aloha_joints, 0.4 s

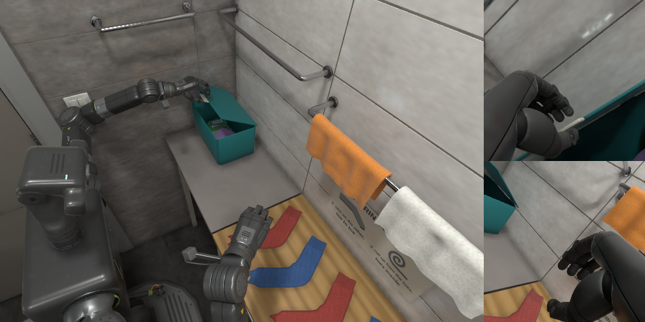R joints 61 48 -21 132 67 -70 23, 454 -120 1084, 42 38 -83, 62 55 56, 41, tips 14 19 124, 21 75 125, 4 75 125, -12 75 121, -28 77 109. L joints 136 89 -109 107 65 -37 30, 549 466 1114, 64 0 -77, -77 0 -64, 16, tips 15 -32 124, 21 -63 126, 4 -63 125, -13 -64 121, -27 -66 109. Torso joints 215. Base. Camera 258 -457 1755, 31 61 -73, 90 -44 0
[2.377, 1.560, -1.911, 1.864, 1.134, -0.645, 0.530, 0.17, 0.015, -0.032, 0.124, 0.021, -0.063, 0.126, 0.004, -0.063, 0.125, -0.013, -0.064, 0.121, -0.027, -0.066, 0.109, 1.061, 0.834, -0.372, 2.305, 1.169, -1.217, 0.404, 0.43, 0.014, 0.019, 0.124, 0.021, 0.075, 0.125, 0.004, 0.075, 0.125, -0.012, 0.075, 0.121, -0.028, 0.077, 0.109, 0.215, 0.000, 0.000, 0.000]

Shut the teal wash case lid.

[2.341, 1.620, -1.926, 1.921, 1.064, -0.587, 0.569, 0.18, 0.015, -0.031, 0.124, 0.021, -0.062, 0.126, 0.004, -0.063, 0.125, -0.013, -0.064, 0.121, -0.028, -0.066, 0.109, 1.060, 0.834, -0.372, 2.305, 1.169, -1.217, 0.404, 0.43, 0.015, 0.019, 0.124, 0.021, 0.075, 0.125, 0.004, 0.075, 0.125, -0.012, 0.075, 0.121, -0.028, 0.077, 0.109, 0.215, 0.000, 0.000, 0.000]
